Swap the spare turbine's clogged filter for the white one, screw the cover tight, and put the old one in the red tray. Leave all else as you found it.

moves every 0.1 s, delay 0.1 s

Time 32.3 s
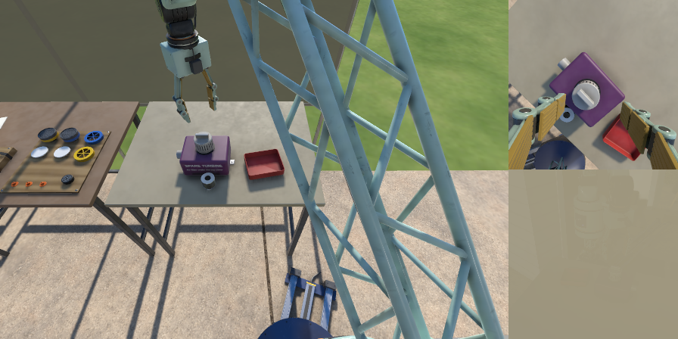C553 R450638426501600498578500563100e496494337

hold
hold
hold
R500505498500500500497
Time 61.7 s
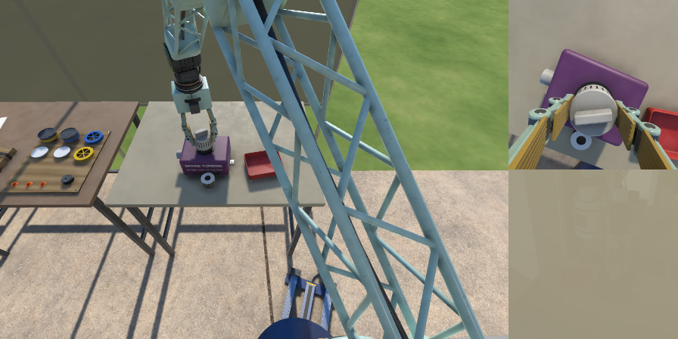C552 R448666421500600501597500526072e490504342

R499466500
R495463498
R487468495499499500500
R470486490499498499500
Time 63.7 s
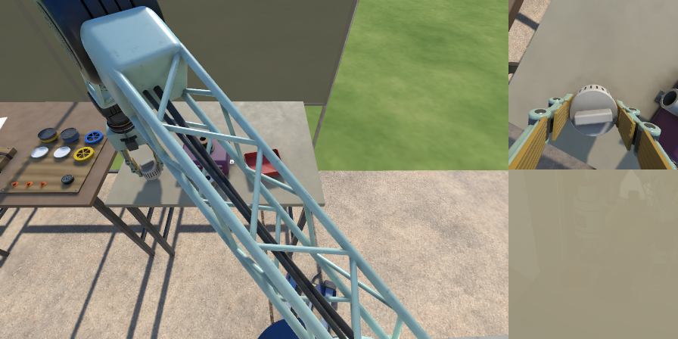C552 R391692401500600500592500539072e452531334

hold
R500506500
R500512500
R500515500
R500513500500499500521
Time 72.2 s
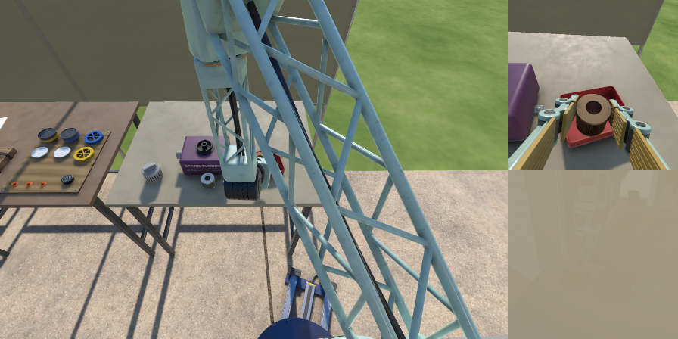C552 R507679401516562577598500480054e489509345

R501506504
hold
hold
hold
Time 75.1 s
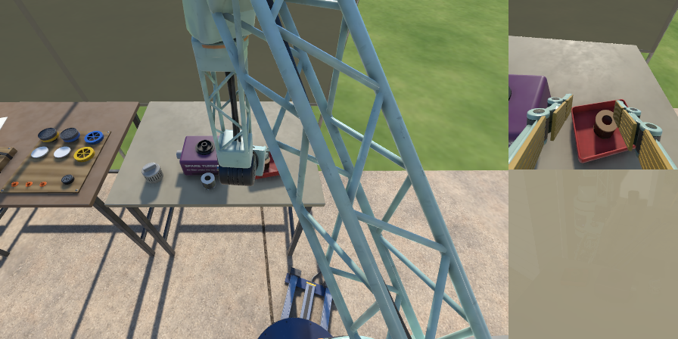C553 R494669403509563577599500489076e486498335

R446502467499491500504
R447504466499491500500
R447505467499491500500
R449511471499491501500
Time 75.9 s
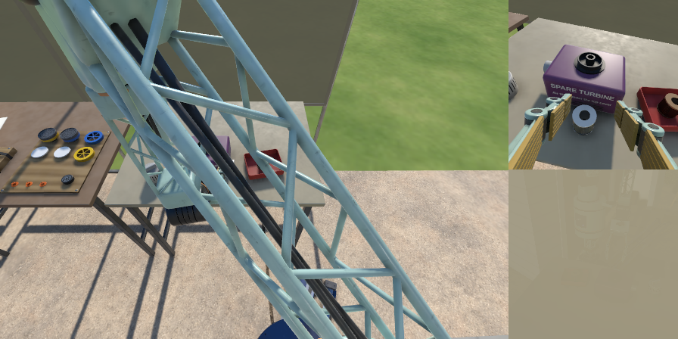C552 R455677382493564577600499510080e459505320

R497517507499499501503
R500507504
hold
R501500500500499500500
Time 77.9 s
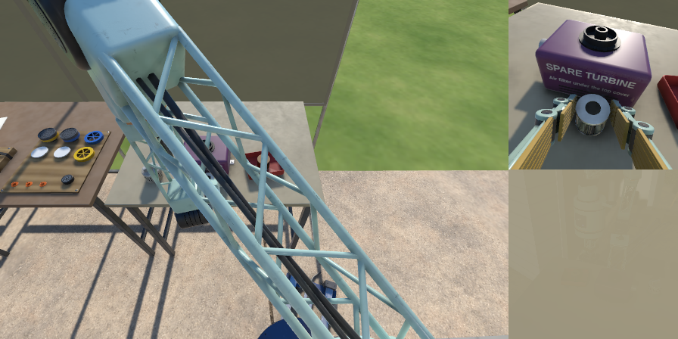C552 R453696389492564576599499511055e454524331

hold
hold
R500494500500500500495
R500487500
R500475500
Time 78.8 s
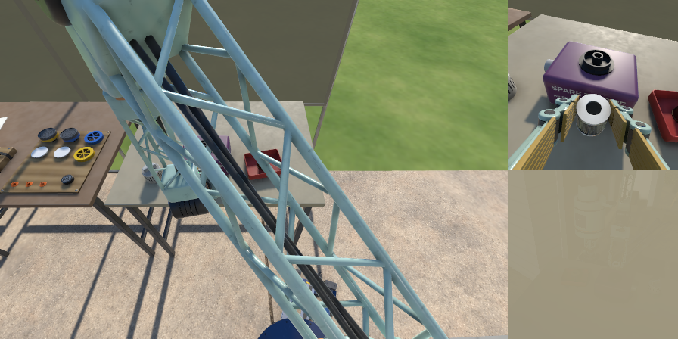C552 R452679389491565576599500512054e460509325

R499455504
R498458512
R497462522501502500500
R494473539
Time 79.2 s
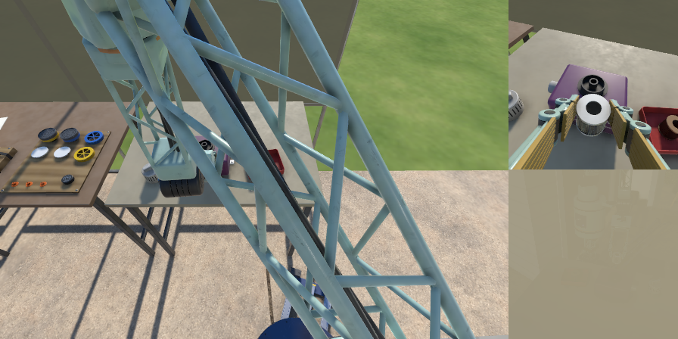C552 R452661393491565576599500511054e470491316

R492484551501503500500
R492495554
R492502548501502501500
R495513534
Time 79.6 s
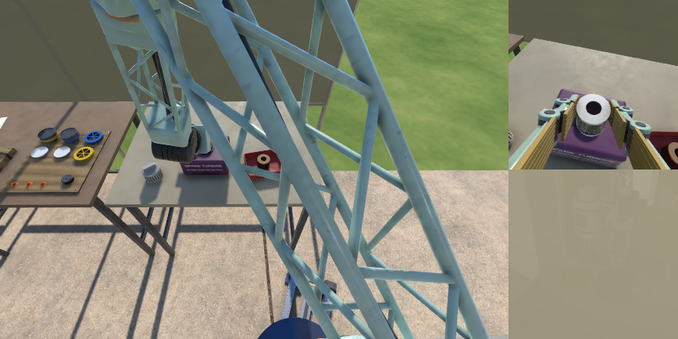C552 R449655413495565576600499507054e477488318

R498523519
R500522507
R500517501501500500500
R500509499
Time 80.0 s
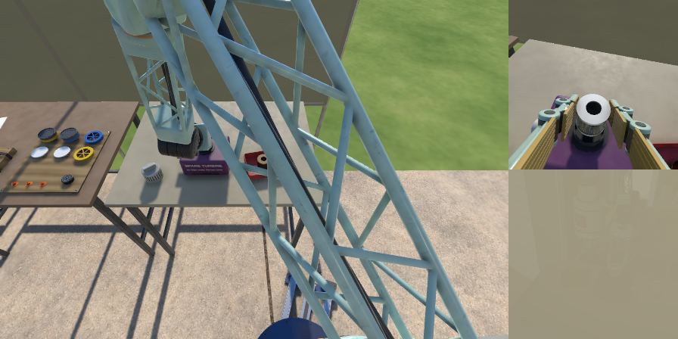C553 R448663421495564576600500506054e476496326

hold
hold
hold
R500502499
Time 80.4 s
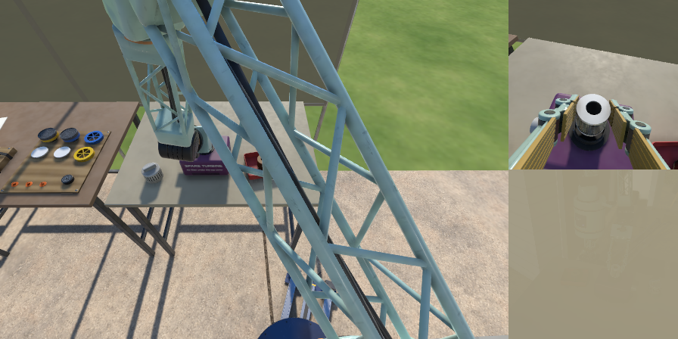C552 R448664421495564576600500506054e475498327

R500504498
R500505499
R500504500
R500503500
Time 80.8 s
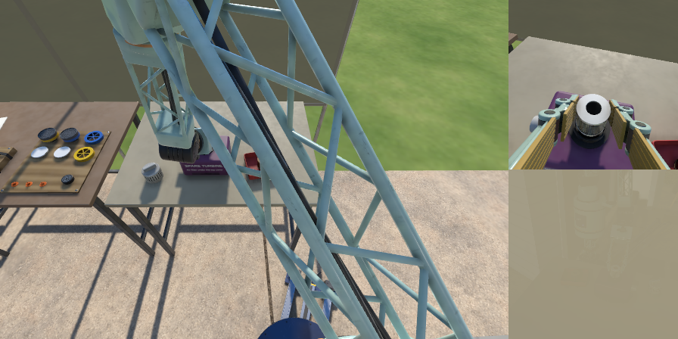C552 R448666420496564576600500506054e474499327

R500502499
hold
hold
hold
R500503501
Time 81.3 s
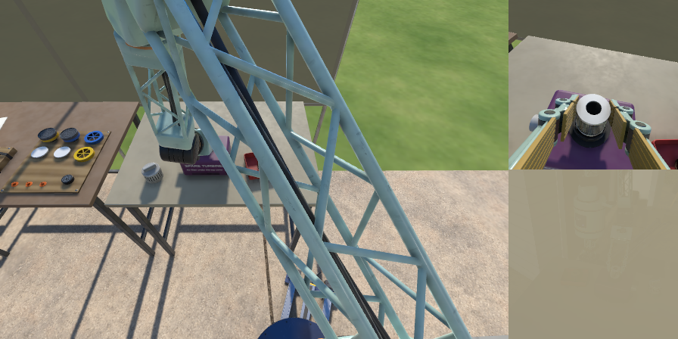C552 R448667420495564576600500506054e474500328

R500507500
R500508500
R500507500
R500506500
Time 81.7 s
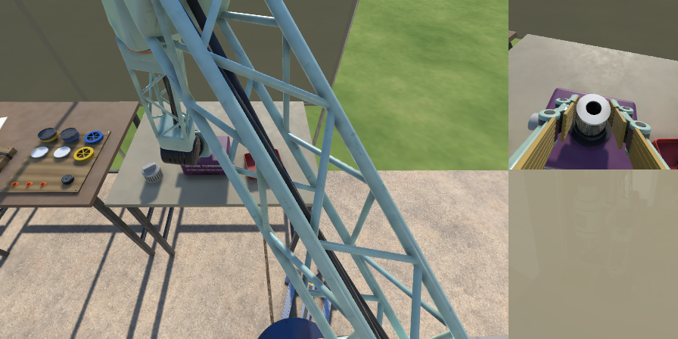C552 R448669420495564576600500506054e473502329

R500505500500500500518
hold
hold
hold
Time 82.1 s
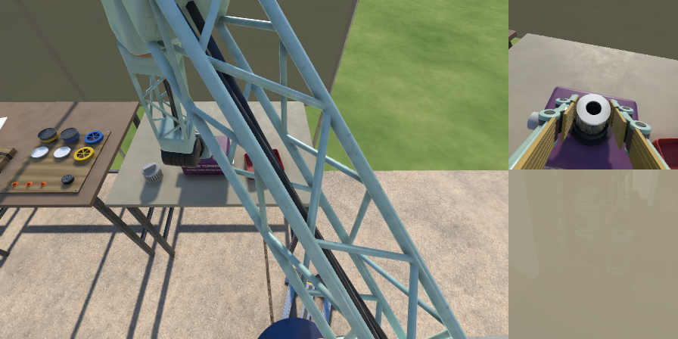C552 R448671420495564576600500506063e472503330

hold
hold
hold
hold
R500494500
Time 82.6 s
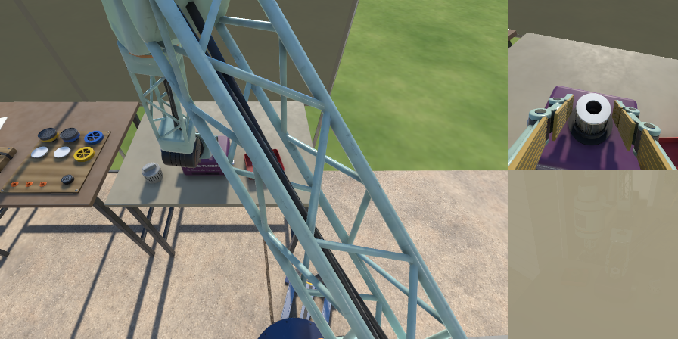C552 R448671420495564576600500506072e472503330

R500487500
R499475499
R496468498498499499503
R485467495493497498500
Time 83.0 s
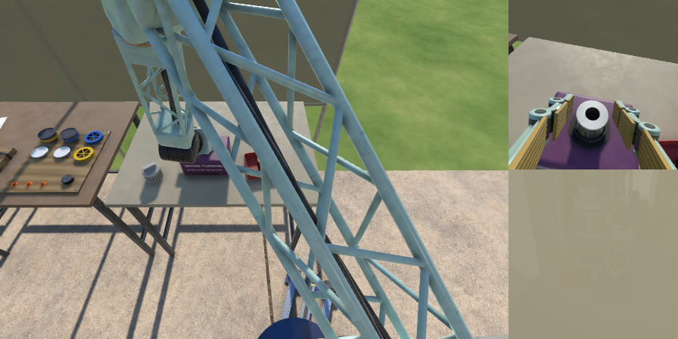C553 R448663420495564576600500506072e474498327

R475473492489496497507
R470487490487495496500
R471499490487494497500
R474506492488494498500
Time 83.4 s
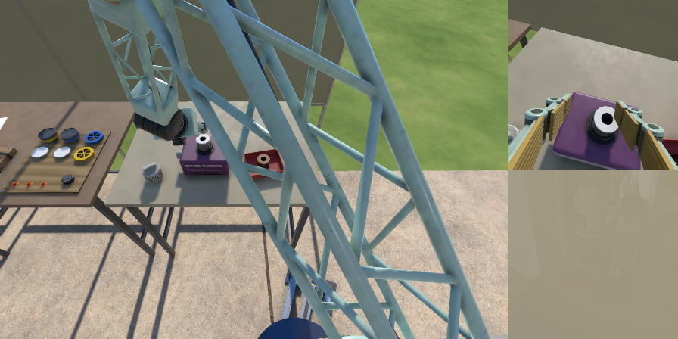C552 R438654416495575565599496513079e478487318

R477508493490495498500
R480507494492495498504
R483507495493496499500
R485506495493496499500
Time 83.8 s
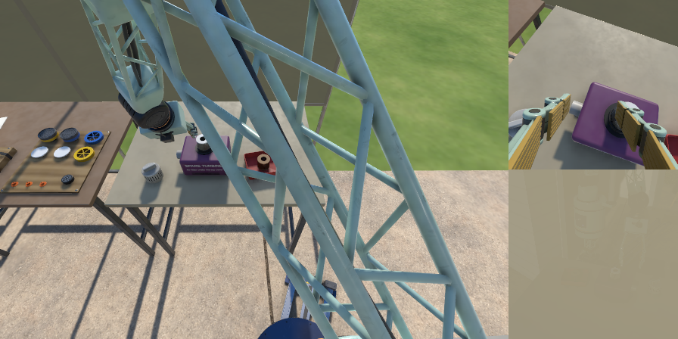C553 R428658413494584554598494520083e476488317

R486506495493496499500
R485506495493497499503
R486506495493497499500
R485507495493497499500
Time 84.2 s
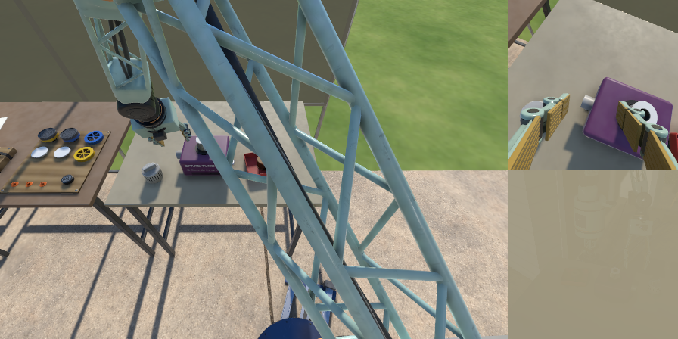C552 R422660411493589545597495525086e474491319

R484507495493496498500
R482507493492496498506
R479509492491495498500
R475511491489495498500
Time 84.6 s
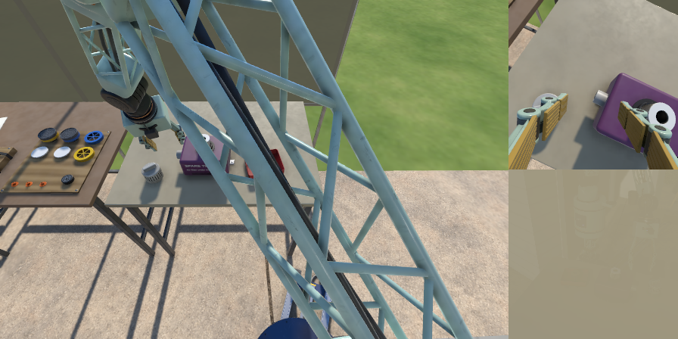C552 R415663409495594535595494530092e471495320

R469513489486494497505
R459518486482492496500
R456522485481490496500
R463527487484492497500
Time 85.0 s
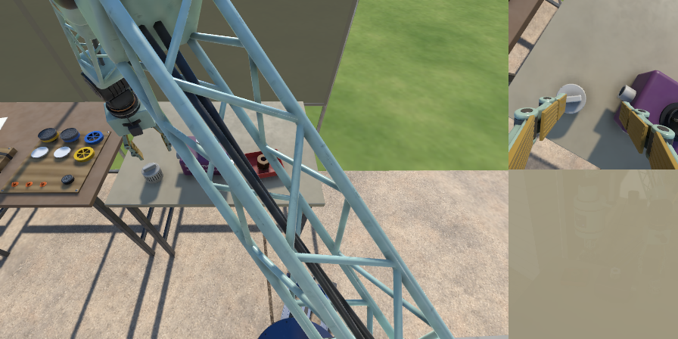C552 R400669404498599513591496541097e463506325

R477528491489495499500
R489523496
R497515499499499501503
R501506500
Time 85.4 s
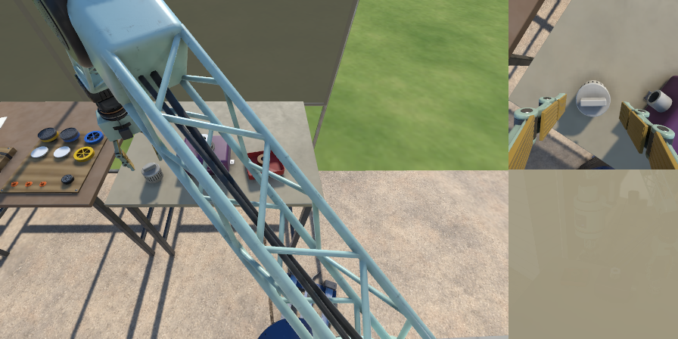C552 R391680400501600500588499547097e454525332

hold
hold
hold
hold
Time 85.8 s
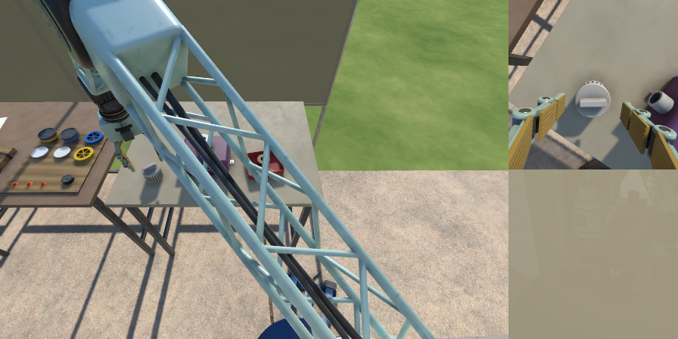C552 R391680401501600500588499547100e455524332

hold
R500505500500500500497
R500511500500500500490
R500520500
R500526500500500500487
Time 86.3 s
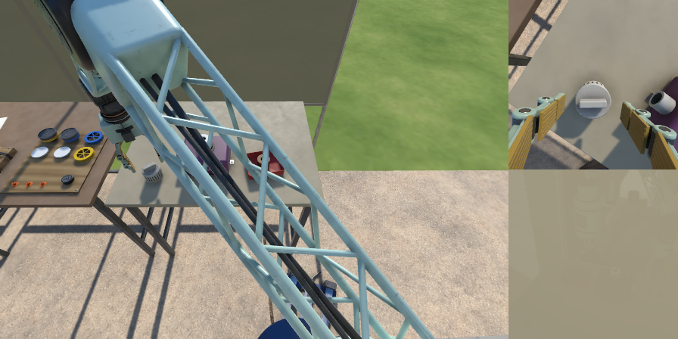C552 R391682401501600500588499547100e454526332

R500531500
R500530500
R500521500
R500514500
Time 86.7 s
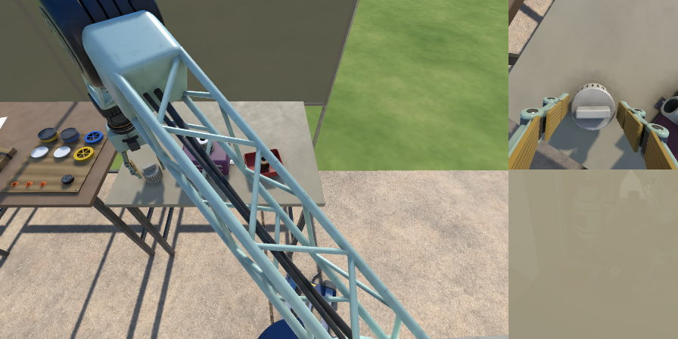C553 R391694401501600500588499547088e452534335

R500506500
hold
hold
R500500500500500501480
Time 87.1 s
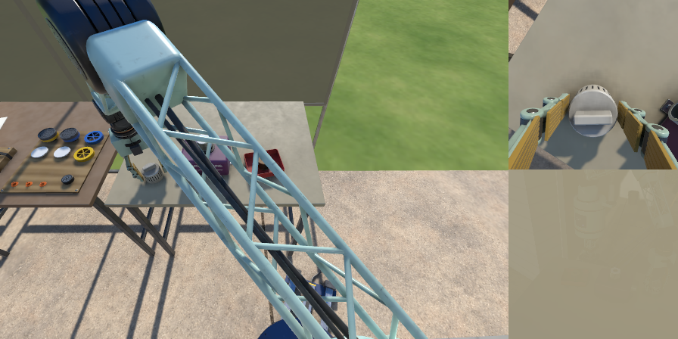C552 R391698401501600500588499547088e451536336

hold
R500500500500500500500
hold
hold
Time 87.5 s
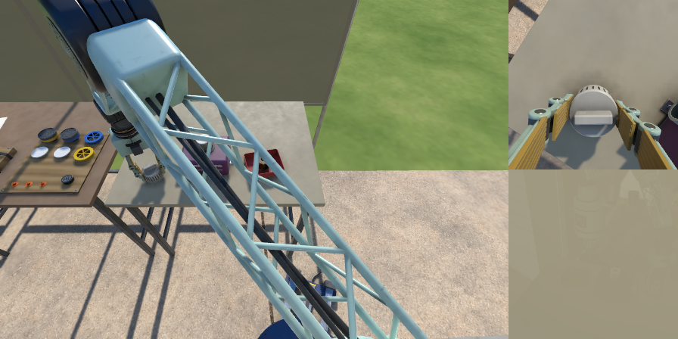C552 R391698401500600500588500547073e451536336

R500500500500500500491
hold
hold
R500495500
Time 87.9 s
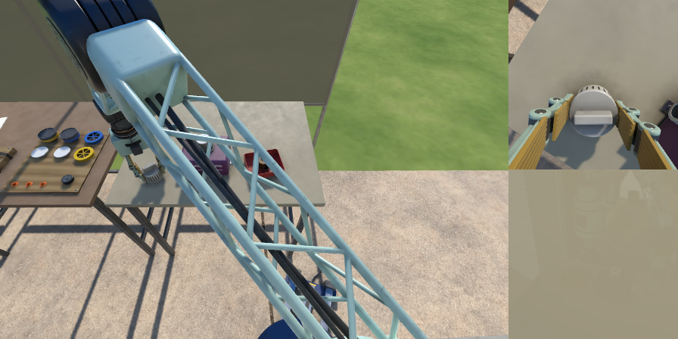C552 R391698401500600500588500547072e451536336

R501488500
R502477500
R503468501
R507462502499501499500
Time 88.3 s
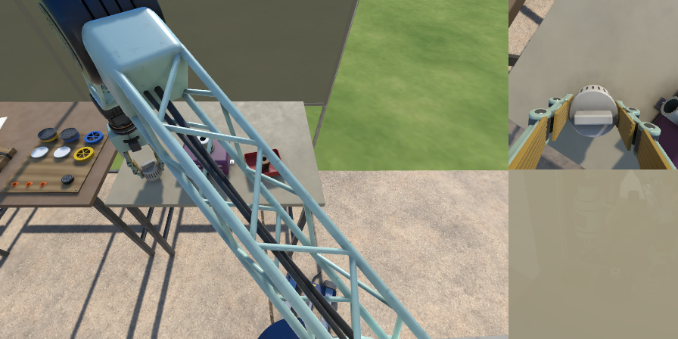C553 R391691401500600501588500547072e453532335

R511460504
R518460507499502499500
R525461510499503500500
R536464513499504500500
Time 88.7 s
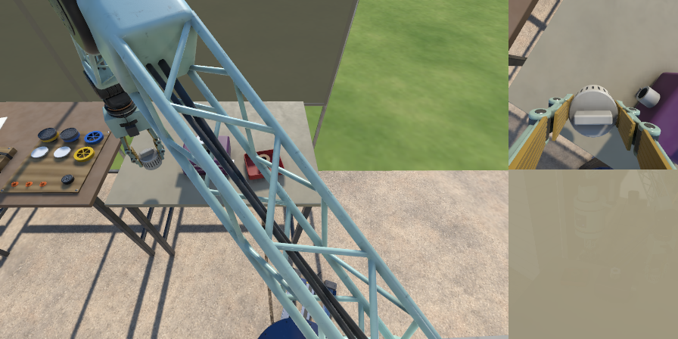C552 R399672404500600501590500544072e461517332

R544467516499504499500
R550472518499504499500
R552476519499505499500
R553478519500505499500
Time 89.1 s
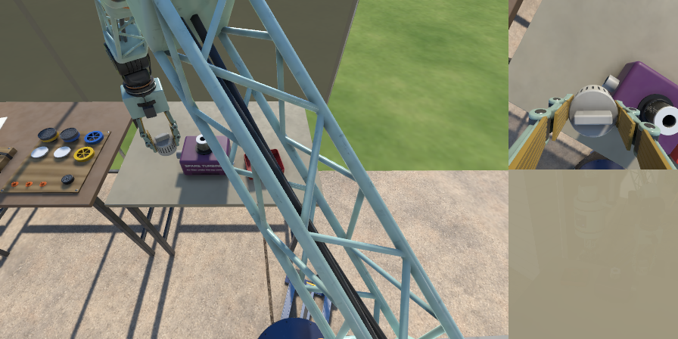C552 R417661410499600500592501539072e472507333

R553478519500505498500
R551478519500505498500
R548483517499505498500
R537496514499504498500
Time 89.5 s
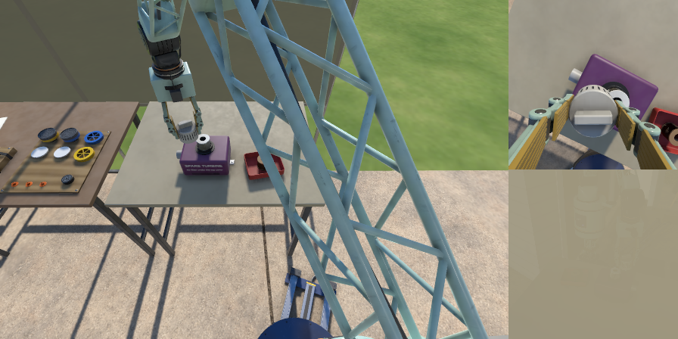C553 R439652417499600500595501532072e487498335

R525512510500502498500
R512518505
R504514501501501499500
hold
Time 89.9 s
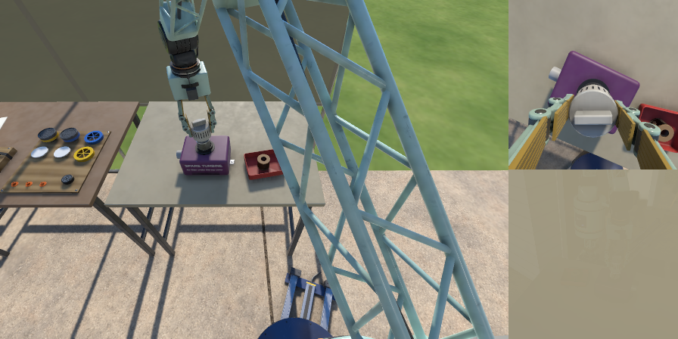C553 R448655421500600499596500529072e493498339

R499502500
hold
hold
R500506499
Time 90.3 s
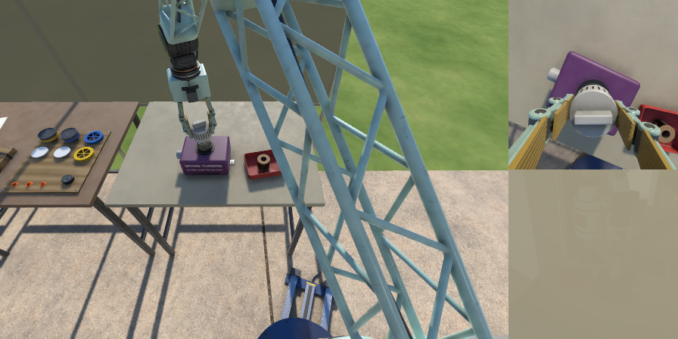C552 R448657421500600500596500529072e492499339

R500512499
R499520499
R499522500
R500520500
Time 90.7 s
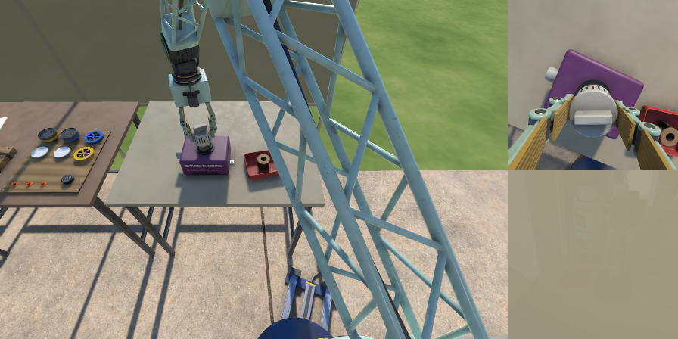C552 R448663421500600500596500529072e491502341

R500515500
R500509500
R500506500
R501504500
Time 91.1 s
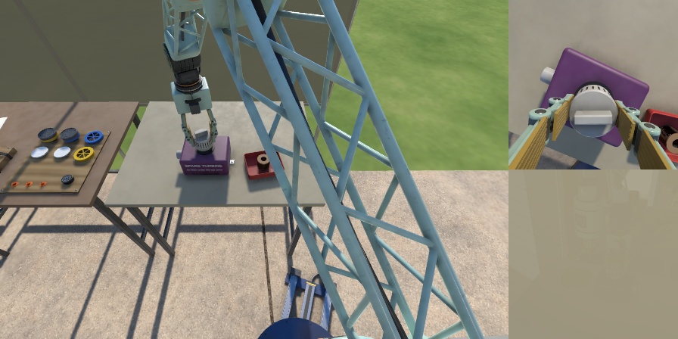C553 R448669421500600500596500529072e490506343

R500503500
R500503500
hold
R500501500
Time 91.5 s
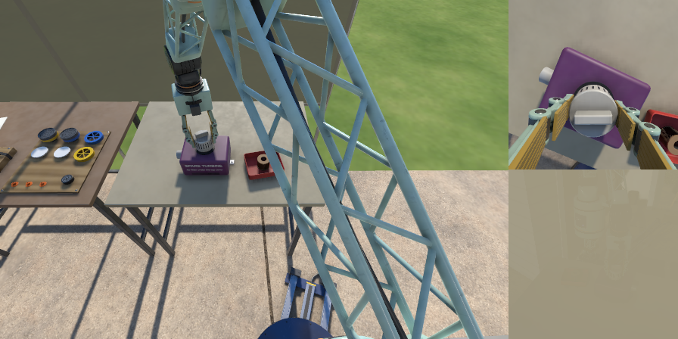C552 R448670421500600500596500529072e490506344

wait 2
R500501500500517500500
R500501500500534500500
R500501500500541500500
R500501500500541500500
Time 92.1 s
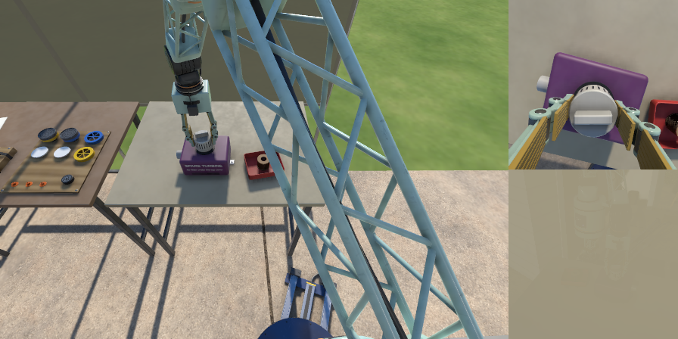C552 R448670421500600500600500504072e490506344

R500501500500541500500
R500501500500541500500
R500501500500541500500
R500501500500541500500
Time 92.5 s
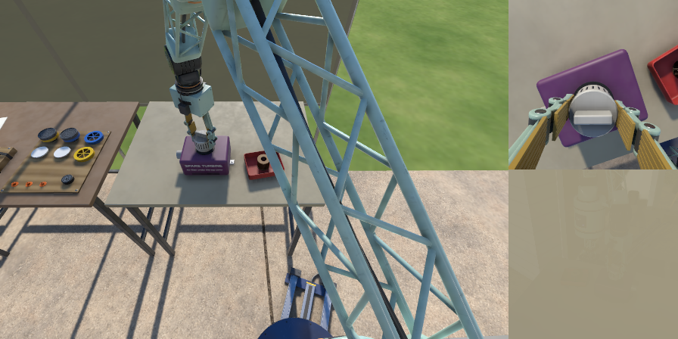C552 R448670421500600500579500439072e490506344

R500501500500541500500
R499501500500541500500
R499501500500541500500
R499501500500541500500
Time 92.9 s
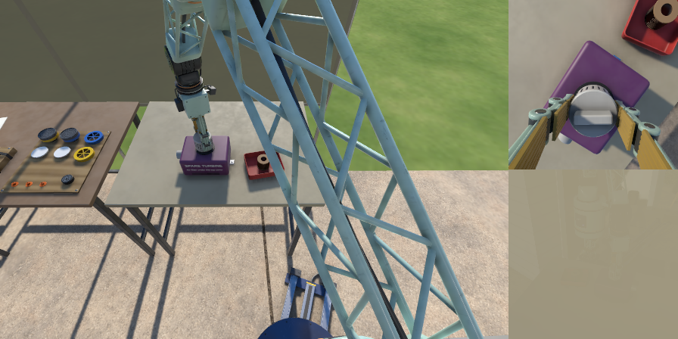C552 R448670421500600500537500407072e490506344

R500501500500541500500
R500501500500541500500
R500501500500541500500
R499501500500541500500
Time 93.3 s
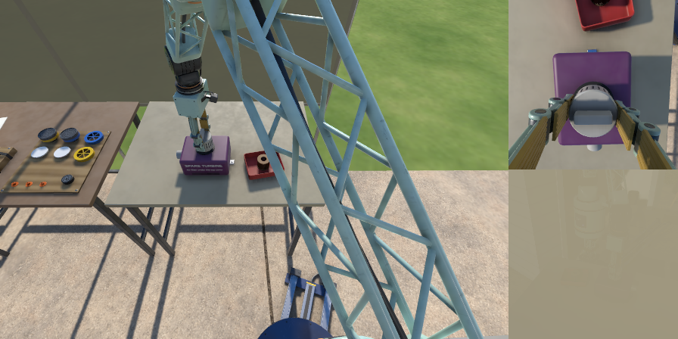C552 R448670421500600500469500405072e490506344

R499501500500541500500
R499501500500541500500
R500501500500540500500
R500501500500541500500
